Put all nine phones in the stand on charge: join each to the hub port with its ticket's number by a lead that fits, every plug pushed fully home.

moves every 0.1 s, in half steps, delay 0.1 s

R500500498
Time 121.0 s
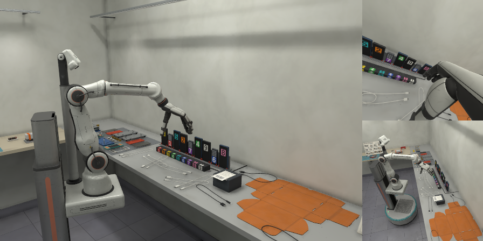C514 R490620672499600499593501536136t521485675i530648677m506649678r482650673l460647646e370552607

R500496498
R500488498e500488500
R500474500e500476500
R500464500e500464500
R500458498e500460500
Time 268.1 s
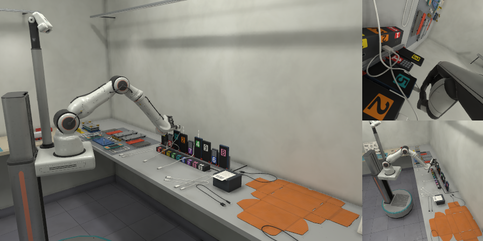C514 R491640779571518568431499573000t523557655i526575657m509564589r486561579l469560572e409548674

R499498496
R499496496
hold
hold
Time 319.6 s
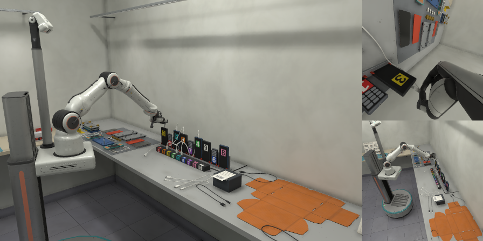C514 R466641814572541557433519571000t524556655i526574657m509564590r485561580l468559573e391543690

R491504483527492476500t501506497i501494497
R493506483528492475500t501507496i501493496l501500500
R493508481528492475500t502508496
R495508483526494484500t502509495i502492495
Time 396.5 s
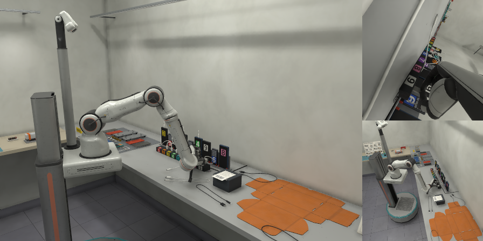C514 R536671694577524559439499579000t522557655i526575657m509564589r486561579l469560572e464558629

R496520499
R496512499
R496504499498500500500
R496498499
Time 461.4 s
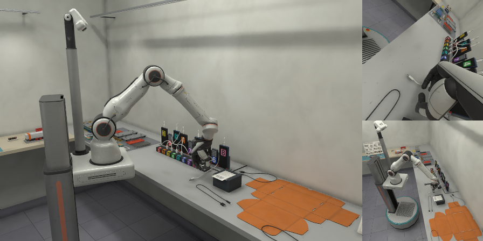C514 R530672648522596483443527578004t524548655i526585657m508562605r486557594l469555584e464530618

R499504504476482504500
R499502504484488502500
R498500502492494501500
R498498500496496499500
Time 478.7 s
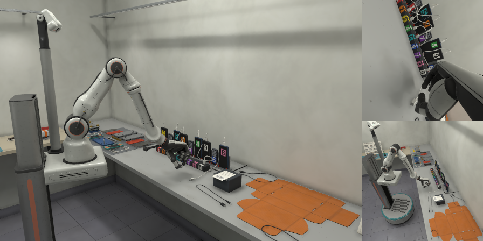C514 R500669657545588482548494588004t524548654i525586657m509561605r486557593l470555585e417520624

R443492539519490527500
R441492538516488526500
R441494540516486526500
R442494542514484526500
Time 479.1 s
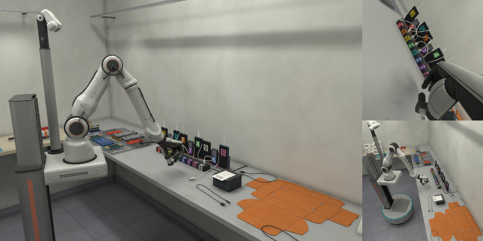C514 R486668666528596495543492590004t524548654i525586657m509562605r486557593l470555585e412517623

R443494539514480526500
R442494542515474528500
R443496539513468530500
R445496539511462531500
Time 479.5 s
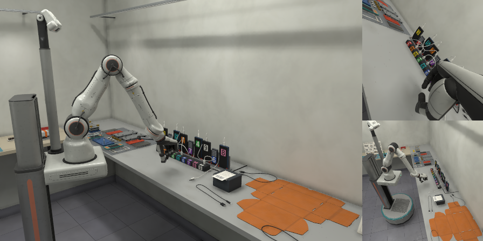C514 R473667676510599508529490595004t524549654i525586657m509562605r486557593l470555585e412517623

R449496536507458531500
R455496533503454530500
R461496533498452527500
R464498528495452521500
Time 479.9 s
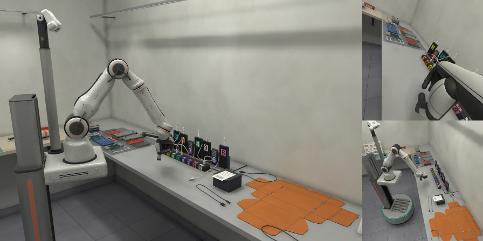C514 R462666684486599510500490600004t524549654i525586657m509562605r486557593l470555585e419521625

R466498526491450518500
R471498523488452516500
R475498520488458512500
R478500518489464508500
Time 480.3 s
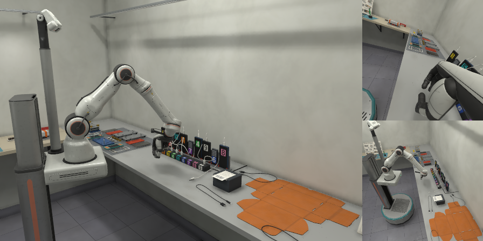C514 R455666689473596495465495594004t524549654i525586657m509562605r486557593l470555585e424529634

R483498511491474506500
R489498508492482503500
R494498503496490501500
hold
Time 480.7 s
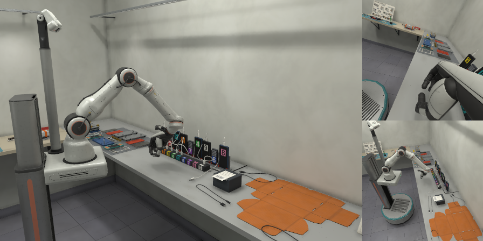C514 R452665691473595483449500586004t524549654i525586657m509562605r486557593l470555585e426533640

hold
hold
hold
B502498500
B507491500
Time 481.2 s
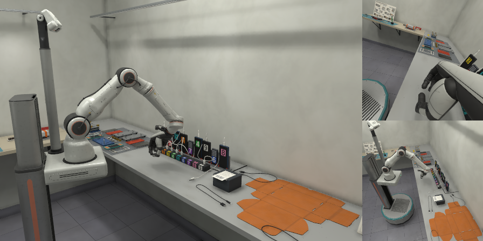C514 R452665691473595483449500586004t524549654i525586657m509562605r486557593l470555585e426534641

B514482500
B521473500
B528465501
B533458501
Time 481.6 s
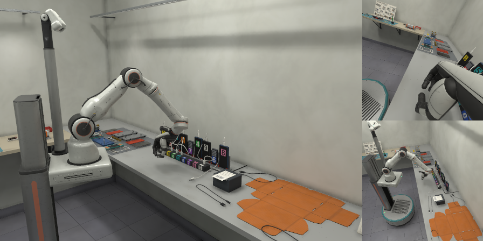C514 R462665685473595483449501586004t524549654i525586657m509562605r486557593l470555585e434534636

B537453501
B539451500
B540450500
B539450501
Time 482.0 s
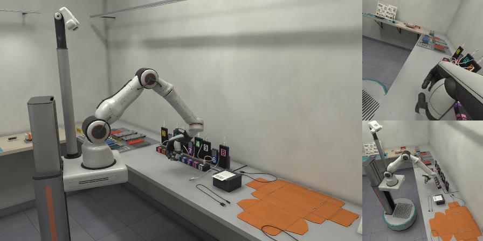C514 R484665672473595483448500586004t524549654i525586657m509562605r486557593l470555585e455534623

B538451501
B536454500
B532460500
B526467501
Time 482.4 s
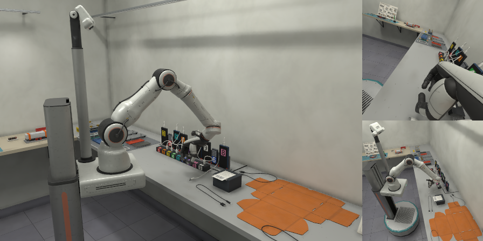C514 R507665659473595483448500586004t524549654i525586657m509562605r486557593l470555585e478534610

B520475501
B513483500
hold
hold
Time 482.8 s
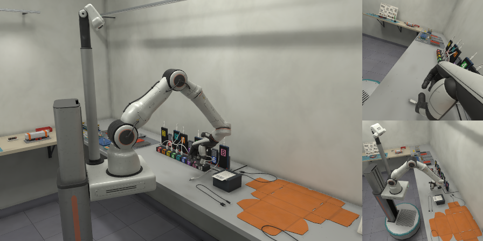C514 R517665652472595483448500586004t524549654i525586657m509562605r486557593l470555585e491534602

hold
hold
hold
hold
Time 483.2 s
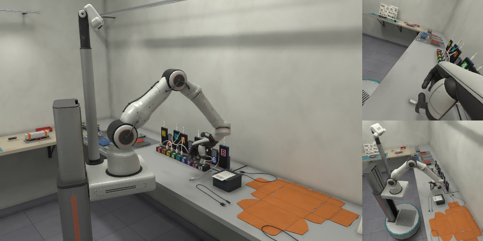C514 R517665653473595483448500585004t524549654i525586657m509562605r486557593l470555585e491534602

hold
R498484498
R498476498
R500492498
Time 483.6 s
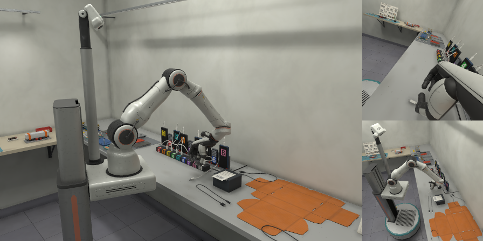C514 R517663653473595483448500585004t524549654i525586657m509562605r486557593l470555585e491533602

R499520496
R499552496500500502500
R499572496
R499572496
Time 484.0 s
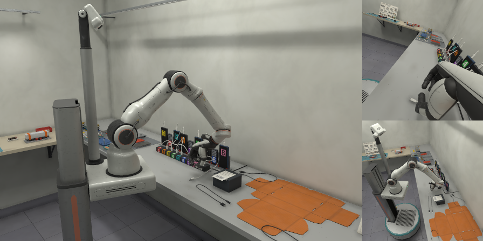C514 R517670652472594483448500585004t524549654i525586657m509562605r486557593l470555585e492535603

R499556496
R500536498
R498520498
R498510498
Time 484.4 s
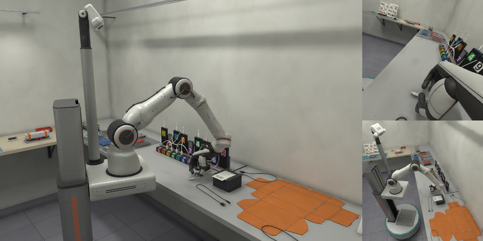C514 R517682652472594483448500585004t524549654i525586657m509562605r486557593l470555585e498543605

hold
R500500498
hold
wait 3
R500500498497500496500
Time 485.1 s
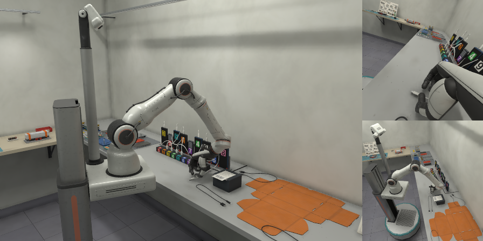C514 R517683652472595483448500585004t524549654i525586657m509562605r486557593l470555585e498544605

R500500500491500491500
R498500502482498487500
R500500502477498483500
R503500504479498481500
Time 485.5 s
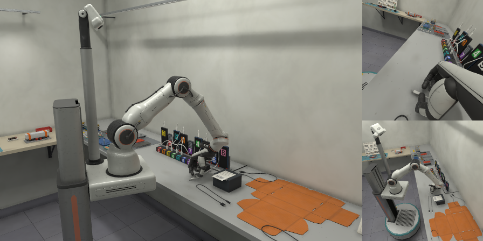C514 R517683652479594474448512585004t524549654i525586657m509562605r486557593l470555585e496543607

R502498502481498483500
R500500500486498488500
R500506500
R500510498
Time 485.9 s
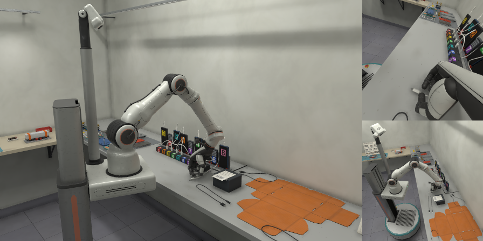C514 R518684652488592462449527582004t524549654i525586657m509562605r486557593l470555585e491540611

R498510498
R498508498
R500506498500500498500
R500506498
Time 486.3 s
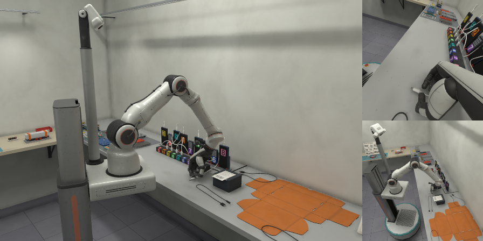C514 R518686652489592462449527581004t524549654i525586657m509562605r486557593l470555585e492541612

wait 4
Ri500499500
hold
Ri500499501
hold
Rt500505500i500496500
Ri501495500
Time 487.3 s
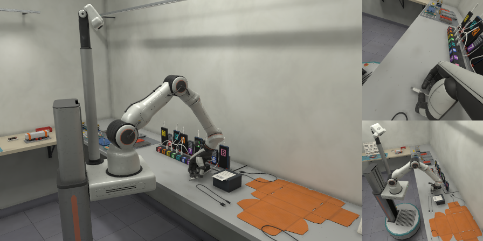C514 R518687652489592462449528581003t524549654i525585657m509562605r486557593l470555585e492542612

Ri501495499
Rt500503500i501495500
Rt500503500i500495500
Rt500503500i500496500
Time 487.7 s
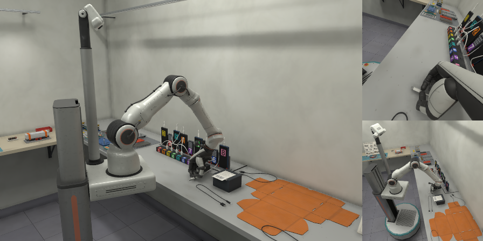C514 R518687652489592462449528581000t524554655i526579657m509562605r486557593l470555585e492542612

Rt500504500i500499500
Rt500502499i500496498m500500499l500500499
Rt501505497i501493496m500500496r500501496l500501497
Rt501508496i502490495m500499495r500500496l501501496
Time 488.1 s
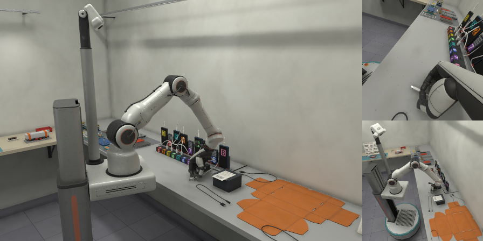C514 R518687652489592462449528581000t524557655i526576657m509562604r486557593l470555584e492542612

Rt501508496m500500495r500500496l501501496
Rm500500495r499500496l501501496
Rm500500496r499500496
Rm500500496r500501496l500501497
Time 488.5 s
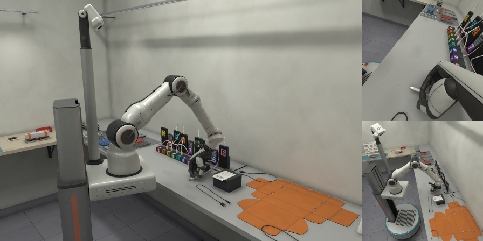C514 R518687652489592462449528581000t524556655i527575657m509562598r486557587l470557579e492542612

Rm500500496r500501496l500501497
Rm500500496r500501496l500501497
Rm500500496r500501496l500501497
R500490498
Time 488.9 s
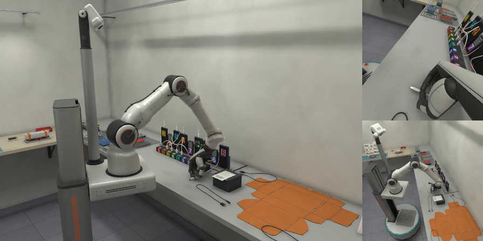C514 R518687652489592462449528581000t524556655i527575657m509562592r486558582l469558575e492542612

R500474498m500502498r499502498l500501498
R498454498504498501500
R498436498509496505500
R496430499517490507500
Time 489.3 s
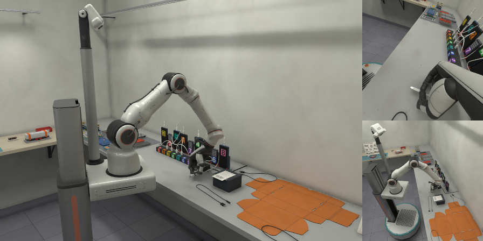C514 R518680652489593464448526581000t524556655i527575657m509564590r486560580l469560572e490539611

R496434501528482512500
R494444501537476514500m500500499r500502499
R494452501543476515500
R494456501545476513500
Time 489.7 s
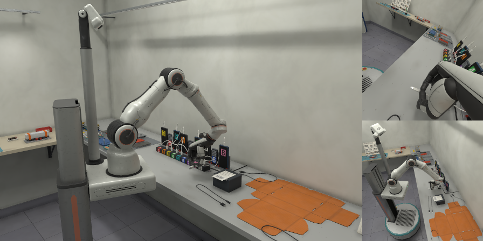C514 R517667654486598484435503576000t524556655i527575657m510564589r486561579l469560572e488532605

R494458501544476511500
R494462501546476509500
R494464501546476507500
R494466499548476507500
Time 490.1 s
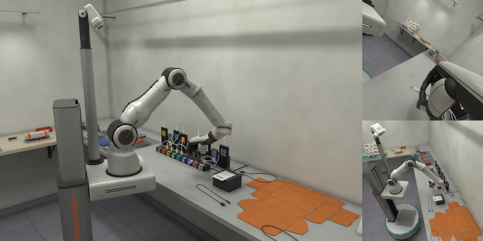C514 R516658656480597515424475559000t524556655i527575657m510564589r486561579l469560572e490532599

R494468499547478505500
R496470499547478503500
R496472499547476501500
R494476499548476498500
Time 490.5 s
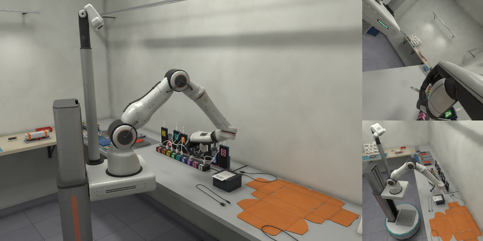C514 R515650658474586544416458534000t524556655i527575657m510564589r486561579l469560572e494534596

R496478499548476498500
R496478499548476496500
R496480499548478494500
R494482499548476494500
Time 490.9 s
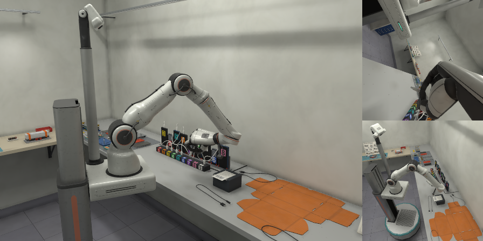C514 R514644660467567566411454502000t524556655i527575657m510564589r486561579l469560572e498538595

R496484499547476493500
R496486499545476491500
R496486499543476489500
R496488501541476489500
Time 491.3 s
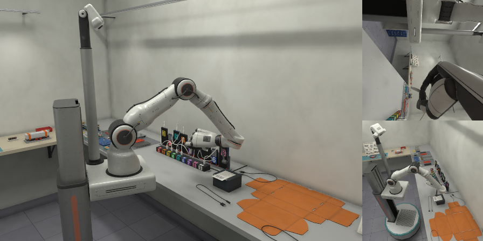C514 R512639660458544579411465472000t524556655i527575657m510564589r486561579l469560572e502543596

R498490500535478490500
R498492500527484492500
R498494498521488493500
R498494498514492496500
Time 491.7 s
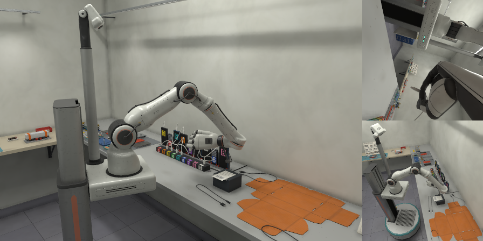C514 R512636661449528581414481453000t524556655i527575657m510564589r486561579l469560572e504548598

hold
R498498498
hold
hold
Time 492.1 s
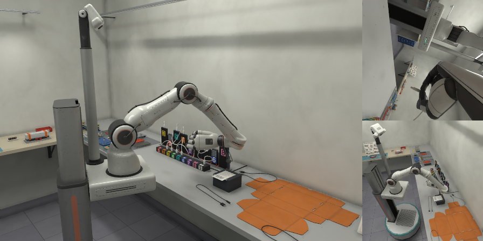C514 R512636661447525581415484450000t524556655i527575657m510564589r486561579l469560572e504549599

hold
R496494499498506502500
R494488499495514507500
R489488498492520511500
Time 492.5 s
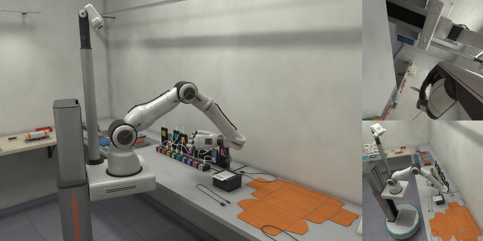C514 R511635661449525582414482453000t524556655i527575657m510564589r486561579l469560572e504548598

R488494498489526518500
R486510498486532525500
R486524498482536529500
R486540498479536532500
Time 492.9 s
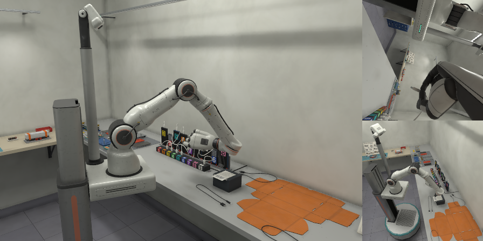C514 R510636661464528589410465474000t524556655i527575657m510564589r486561579l469560572e503544595

R486552498477534532500
R488562500477534532500
R488566500476534530500
R490572500474532530500
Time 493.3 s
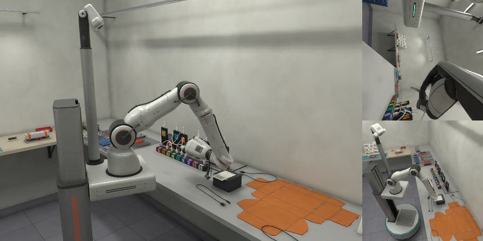C514 R508649662480537591419441506000t524556655i527575657m510564589r486561579l469560572e506547591

R492574499472530529500
R492576501472528525500
R492576501473526522500
R494572499478518516500
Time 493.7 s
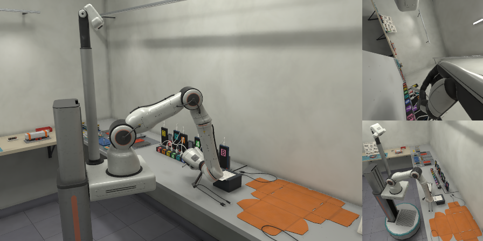C514 R507666662490551585438430535000t524556655i527575657m510564589r486561579l469560572e510554590

R498562498485512510500
R498544498492506503500
R498528498496502501500
R500514498
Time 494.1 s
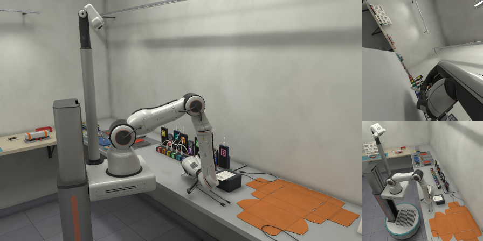C514 R507679662492558581446429545000t524557655i527574656m510564589r486561579l469560572e513562591

hold
hold
R498498500
Rt501509495
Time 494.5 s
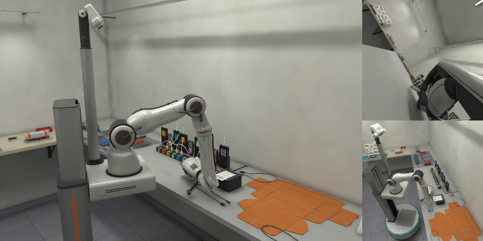C514 R507681662492559581446429546000t524556655i527574657m510564589r486561579l469560572e513563591

Rt501507496i501494496m500500502r500499501l501499501
Rt500501498i500501498m500497505r500498506l500500504
Rt500494500i499508500m500496510r500496512l501497509
Rt500492501i499510501m499499509r500498507l501497510
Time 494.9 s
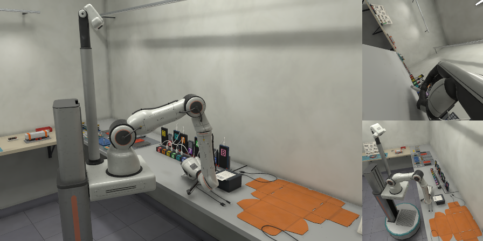C514 R507681662492559581446430546000t524557654i527576655m510561593r486559583l469559575e513563591

Rt500493501m499500506
Rt500494501m500500503r500500503l501499504
Rm500500503
Rt501494501m500500503r500500503
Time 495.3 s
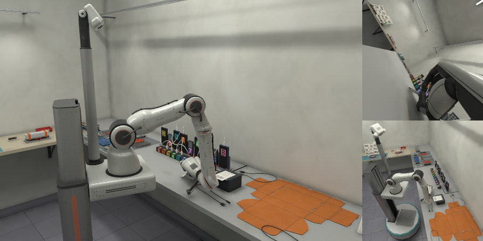C514 R506680662492559580446430546000t524552654i526585657m509560601r486558591l470556584e513563591

Rt501494502m500501503r500500502
Rt501493502
R499498494m500501502
R500494490t501493502
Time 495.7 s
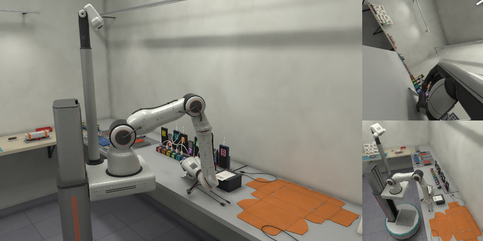C514 R506680662492559580446430546001t524551654i526585657m509561604r486557593l470555585e513562592

R501486484t501493502
R502474475
R501460465t500501500
R502446459t500504499
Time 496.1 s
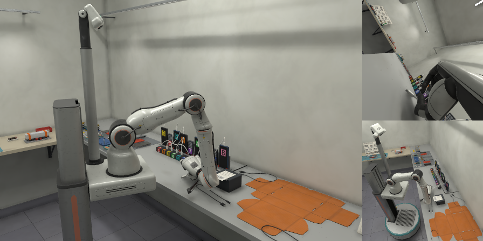C514 R507676658493559581446430546009t525543656i526585657m509561605r486557593l470555585e513560589

R502430461t500505499
R501418467
R501436480
R498470490
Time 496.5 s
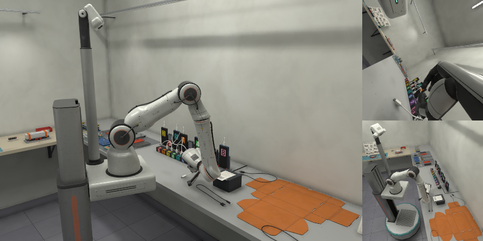C514 R508661650493559581446430547004t525548655i526585657m509561605r486557593l470555585e507546582

R498494498
hold
hold
hold
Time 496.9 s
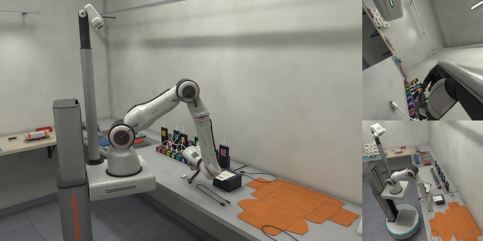C514 R508659650492559581446430546003t525549655i526585657m509561605r486557593l470555585e506544580

R498484500
R498470500496500501500
R501468504484500502500
R504476510473498506500
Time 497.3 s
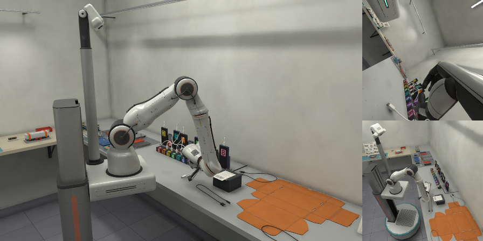C514 R508655650492561579447431548003t525549655i526585657m509561605r486557593l470555585e504541580

R506488513461498510500
R507500517453500511500
R507508519451500508500
R507510519450500504500
